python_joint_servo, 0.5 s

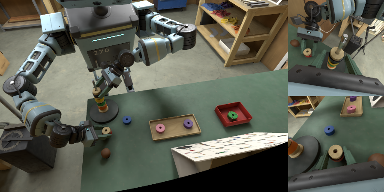R joints 101 41 -86 74 -47 65 -84, 567 -149 28, -14 78 -61, 98 17 0, 44. L joints 124 21 -97 116 -109 34 27, 421 -127 162, 13 -78 -61, -99 -17 0, 62. Torso joints 385. Camera 992 -92 709, -63 21 -75, 36 93 -3
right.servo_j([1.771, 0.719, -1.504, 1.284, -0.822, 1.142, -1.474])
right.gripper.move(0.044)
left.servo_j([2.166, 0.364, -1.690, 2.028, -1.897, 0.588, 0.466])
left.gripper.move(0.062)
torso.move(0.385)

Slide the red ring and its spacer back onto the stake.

right.servo_j([1.940, 0.813, -1.465, 1.474, -0.809, 1.199, -1.259])
right.gripper.move(0.028)
left.servo_j([2.155, 0.582, -1.738, 2.026, -1.527, 0.525, -0.047])
